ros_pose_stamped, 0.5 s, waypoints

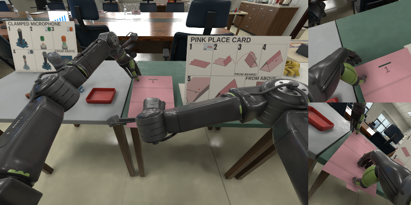R 447 81 801, 33 4 -94, 94 12 33, 43, tips 15 18 124, 21 76 125, 4 76 125, -12 77 122, -28 78 109. L 682 185 835, -24 -47 -85, -94 -10 32, 46, tips 15 -16 124, 21 -77 126, 4 -78 125, -12 -78 122, -27 -80 109. Base. Camera 106 13 1186, 74 11 -67, 15 -99 0
right_pose: {position: {x: 0.4469, y: 0.0807, z: 0.8013}, orientation: {x: 0.653, y: 0.738, z: 0.125, w: 0.113}}
right_gripper: {position: 0.0427}
right_thumb: {thumb_x: 0.0154, thumb_y: 0.0183, thumb_z: 0.1241}
right_index: {index_x: 0.0209, index_y: 0.0761, index_z: 0.1253}
right_middle: {middle_x: 0.0041, middle_y: 0.0758, middle_z: 0.1254}
right_ring: {ring_x: -0.0124, ring_y: 0.0767, ring_z: 0.1218}
right_little: {little_x: -0.0276, little_y: 0.0781, little_z: 0.1093}
left_pose: {position: {x: 0.6816, y: 0.1854, z: 0.8351}, orientation: {x: 0.740, y: -0.615, z: 0.061, w: 0.264}}
left_gripper: {position: 0.0460}
left_thumb: {thumb_x: 0.0151, thumb_y: -0.0163, thumb_z: 0.1241}
left_index: {index_x: 0.0209, index_y: -0.0772, index_z: 0.1255}
left_middle: {middle_x: 0.0041, middle_y: -0.0776, middle_z: 0.1252}
left_ring: {ring_x: -0.0124, ring_y: -0.0778, ring_z: 0.1217}
left_little: {little_x: -0.0272, little_y: -0.0802, little_z: 0.1088}
base: {forward: 0.0000, left: 0.0000, turn_left: 0.000}

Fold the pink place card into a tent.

right_pose: {position: {x: 0.4468, y: 0.0806, z: 0.7993}, orientation: {x: 0.653, y: 0.738, z: 0.125, w: 0.113}}
right_gripper: {position: 0.0436}
right_thumb: {thumb_x: 0.0133, thumb_y: 0.0168, thumb_z: 0.1249}
right_index: {index_x: 0.0210, index_y: 0.0766, index_z: 0.1251}
right_middle: {middle_x: 0.0041, middle_y: 0.0755, middle_z: 0.1254}
right_ring: {ring_x: -0.0125, ring_y: 0.0765, ring_z: 0.1217}
right_little: {little_x: -0.0275, little_y: 0.0779, little_z: 0.1093}
left_pose: {position: {x: 0.6615, y: 0.1835, z: 0.8268}, orientation: {x: 0.739, y: -0.618, z: 0.087, w: 0.254}}
left_gripper: {position: 0.0459}
left_thumb: {thumb_x: 0.0153, thumb_y: -0.0159, thumb_z: 0.1239}
left_index: {index_x: 0.0209, index_y: -0.0773, index_z: 0.1255}
left_middle: {middle_x: 0.0041, middle_y: -0.0777, middle_z: 0.1254}
left_ring: {ring_x: -0.0124, ring_y: -0.0777, ring_z: 0.1216}
left_little: {little_x: -0.0277, little_y: -0.0810, little_z: 0.1094}
